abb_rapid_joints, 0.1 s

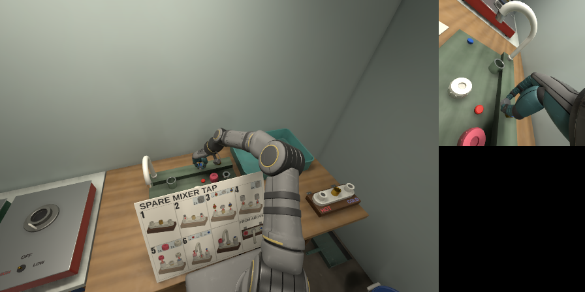R joints 32 58 41 78 1 39 -72, 588 49 100, 0 0 -100, 50 87 0, 5, tips 13 26 104, 14 50 105, 6 38 53. Torso joints 581. Base. Camera 19 134 759, 70 -22 -68, -30 -95 0
MoveAbsJ [32.4,57.5,41.4,77.5,1.5,39.3,-72.3], vmax, fine, tool0;
g_MoveTo 5.4;
Set_thumb [13.0,25.5,104.0];
Set_index [13.5,49.5,105.0];
Set_middle [5.8,37.6,52.9];
Set_torso [581.4];
Set_base [0.0,0.0,0.0];

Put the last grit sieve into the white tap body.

MoveAbsJ [41.3,51.8,41.1,83.3,4.4,37.0,-70.4], vmax, fine, tool0;
g_MoveTo 0.0;
Set_thumb [14.8,37.5,100.8];
Set_index [15.2,39.6,101.9];
Set_middle [5.8,37.6,52.3];
